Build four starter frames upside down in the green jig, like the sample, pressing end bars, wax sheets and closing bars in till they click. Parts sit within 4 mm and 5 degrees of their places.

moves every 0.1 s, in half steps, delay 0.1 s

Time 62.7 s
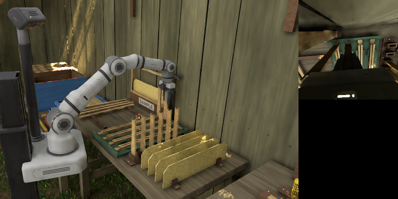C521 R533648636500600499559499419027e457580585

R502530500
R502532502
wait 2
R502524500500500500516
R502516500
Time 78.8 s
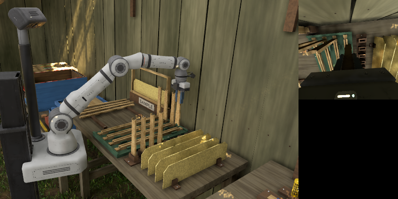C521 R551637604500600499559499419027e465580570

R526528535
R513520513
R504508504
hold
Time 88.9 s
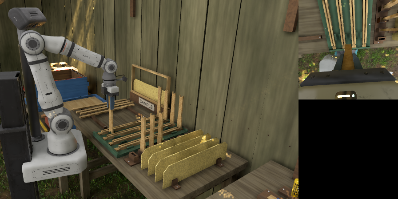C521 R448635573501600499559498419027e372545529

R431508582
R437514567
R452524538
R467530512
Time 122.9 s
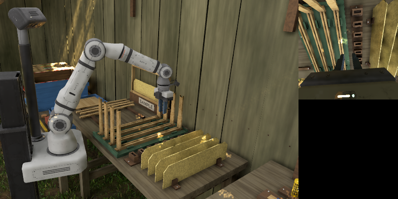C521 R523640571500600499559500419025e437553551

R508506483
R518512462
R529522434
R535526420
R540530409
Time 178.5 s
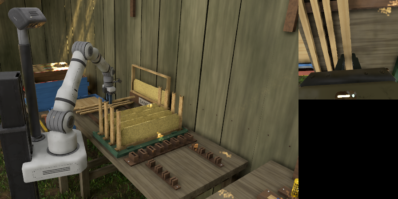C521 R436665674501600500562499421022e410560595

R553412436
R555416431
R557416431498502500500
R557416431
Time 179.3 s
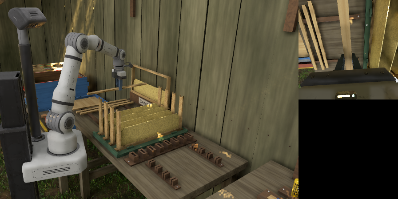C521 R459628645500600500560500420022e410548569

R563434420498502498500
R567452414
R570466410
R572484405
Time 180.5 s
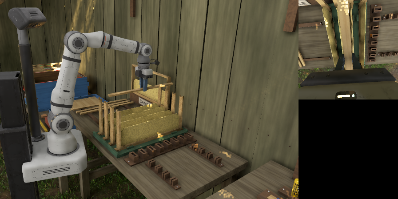C521 R501617589500600500559500419022e417546552

R561512419
R542524443502500496500
R523532471503500494500
R507524491503500494500
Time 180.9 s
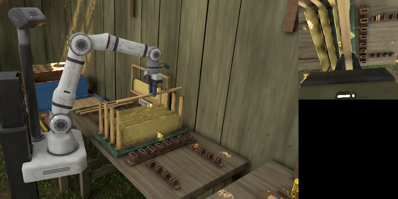C521 R510621577501600501559500419022e421547550

R502510498
hold
hold
hold
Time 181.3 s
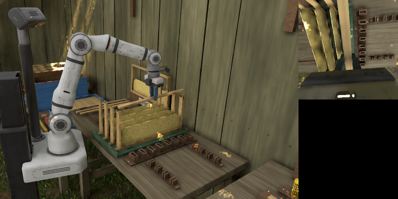C521 R510623577504600502559499419022e421546549

R500500500
R500508500
R498516500
R498518500
R498516498
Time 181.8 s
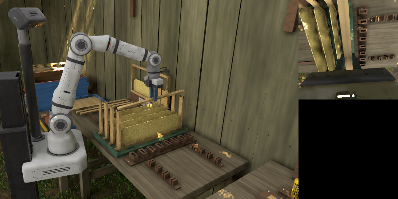C521 R510626577503600502559500419022e421547550

R496510496
R493508495
R493508495498500502500
R496512496496500504500
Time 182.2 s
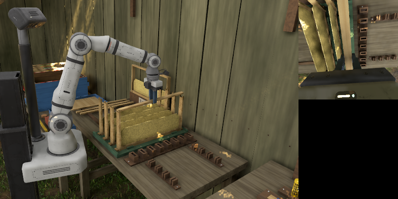C521 R509628576503600502559499419022e421546549

R500512500496500504500
R500510502496500504500
R500512500
R500514500
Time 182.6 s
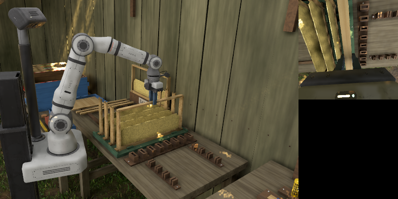C521 R509630576500600499559499419022e423547550

R500516500
R500518500
R500520500
R500520498
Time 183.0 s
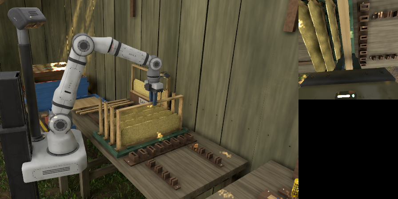C521 R509631576500600499559499419022e424547551

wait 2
R500514500500500500513
R500508500
hold
R500498500500500500500
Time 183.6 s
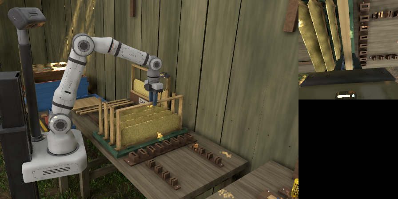C521 R509632576500600499559500419033e424548551

hold
hold
R500500500
hold
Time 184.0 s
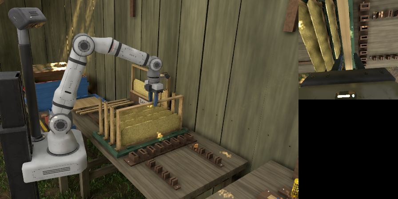C521 R509632576500600499559500419035e424548551

hold
R496478504
R493460511
R480458532
R468474554
R455496580
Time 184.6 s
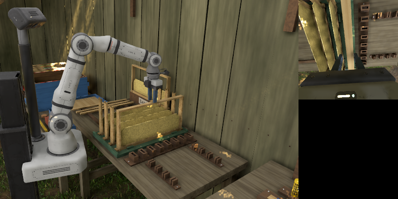C521 R507625580500600499559499419035e420547551

R446512593
R441524601
R441524601
R441524601
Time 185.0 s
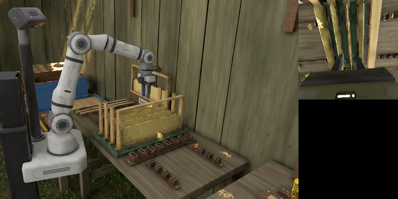C521 R496628599500600499559499419035e417546556

R441524599
R441524601
R441522601
R441522601
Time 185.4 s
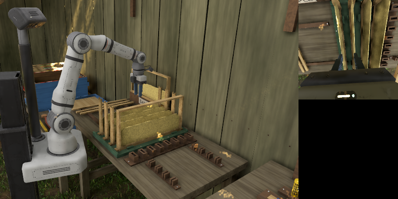C521 R483633621501600499559499419035e416547563

R441524599
R443524599
R443524601
R441524601
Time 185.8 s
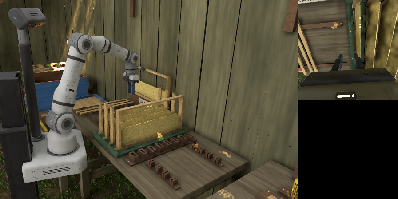C521 R473637639501600499559499419035e417550572

R441522601
R441522599
R443524599
R441524599
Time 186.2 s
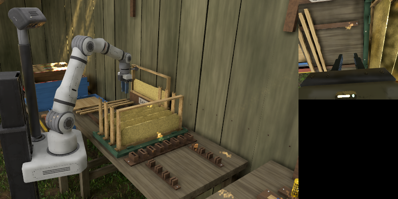C521 R460642661501600499559499419035e416555585

R441524601
R441524601
R443524599
R442522597
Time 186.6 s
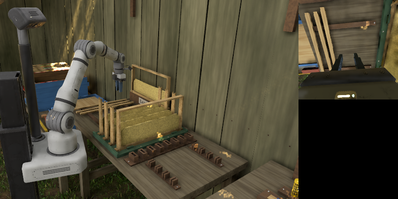C521 R448647682501600499559499419035e415564599

R446520591
R458518573
R472512552
R485506526
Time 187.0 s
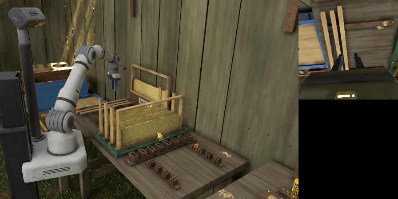C521 R440651696501600499559499419035e413573610

R493502511
hold
hold
hold
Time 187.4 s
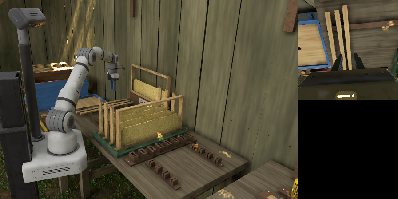C521 R438651698501600499559499419035e412574611

R493518495500500500496
R487542489
R478570482
R473586477
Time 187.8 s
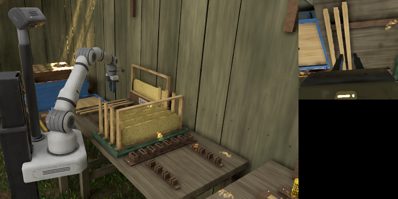C521 R436659696501600499559499419031e412573611

R471596475
R473594479
R483584488
R489572493
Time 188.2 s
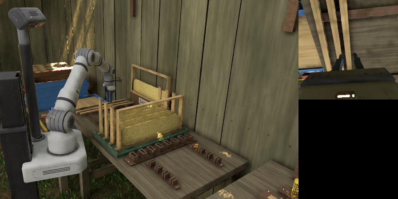C521 R431679692501600499559499419031e410575613

R496560496
R498546498
R500526500
R502510500
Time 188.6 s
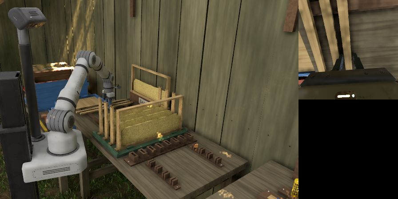C521 R430687692501600499559499419031e411579616

hold
R500498500500500500469
hold
hold
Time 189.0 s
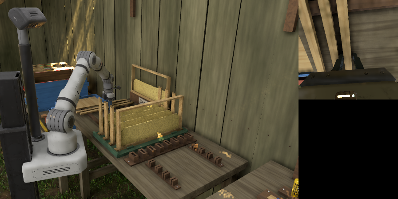C521 R431687692501600499559499419025e411579616

R500500498
hold
hold
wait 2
R500478500
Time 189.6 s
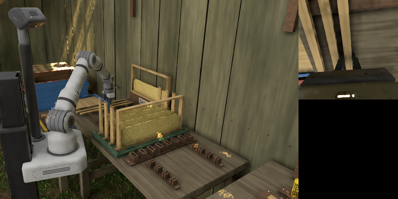C521 R430687692501600499559499419022e411579616

R502452500
R504418496
R509402487
R519396470
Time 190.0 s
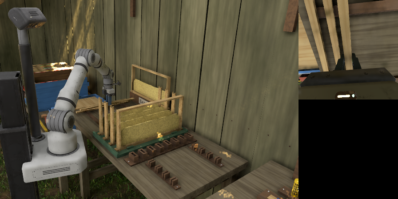C521 R431673691501600499559499419022e410573611

R531404450
R541416433
R548424424
R550428422
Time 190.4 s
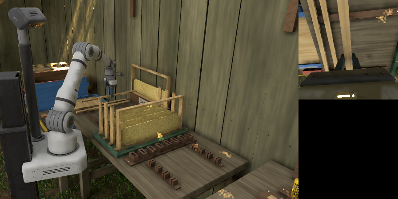C521 R439656679501600500559499419022e411562598

R550428422
R550428422
R550428422
R550430422
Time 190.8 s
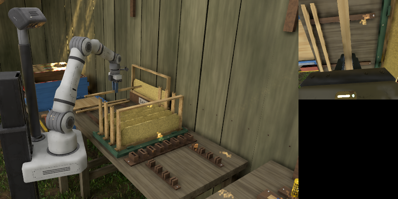C521 R449641663501600500559499419022e412553583

R550430422
R550428422
R550428422
R551434420
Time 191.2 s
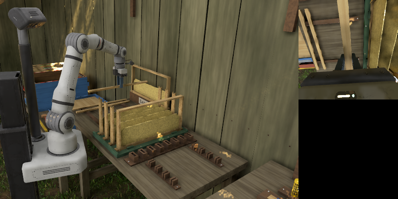C521 R459627648500600500559499419022e411548571

R555442417
R561454413
R564466410
R566482408
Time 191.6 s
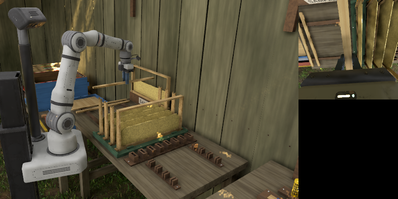C521 R470618630500600500559500419022e410546561

R568494408
R570500406
R572500405
R570500406
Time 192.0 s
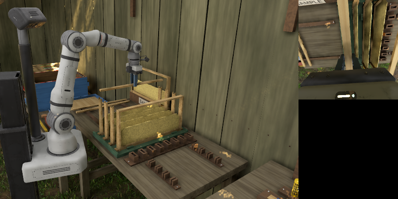C521 R484617611500600500559500419022e411545556

R570504408
R565508414500500498500
R558514425502500498500
R539524449504500496500
